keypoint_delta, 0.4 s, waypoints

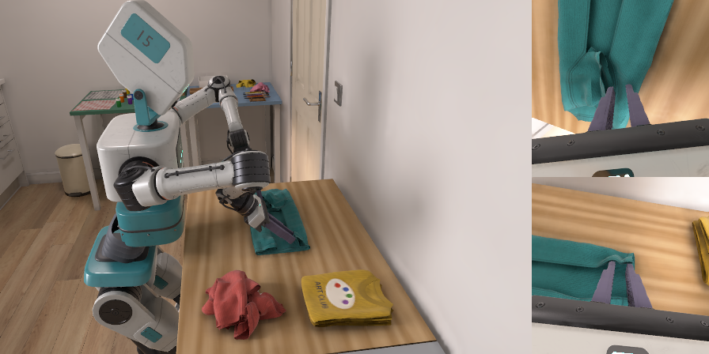R 62 756 1143, 72 69 9, 12 0 -99, 21. L -51 755 1403, 20 97 12, -85 23 -47, 22. Base. Camera 795, -1 43 90, 100 2 0

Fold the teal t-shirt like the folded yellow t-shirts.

R492484499477521497477521497 L488497504479500487480508488
